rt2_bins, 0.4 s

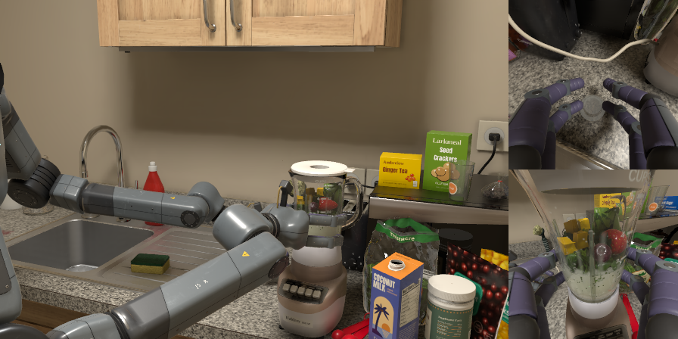R 735 -44 229, 86 46 -20, 47 -88 0, 99, tips 22 -60 176, 22 58 176, -22 55 176, -22 -56 176. L 750 173 48, 69 -32 -65, -43 -90 -1, 30, tips 22 25 176, 22 -24 176, -22 -27 176, -22 26 176. Camera 191 -967 594, 38 90 -22, 92 -39 0

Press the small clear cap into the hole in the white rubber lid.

0 128 128 128 128 128 128 113 128 128 128 128 128 128 128 128 128 128 128 128 128 128 128 128 128 128 253 128 119 125 128 141 124 128 141 124 128 115 124
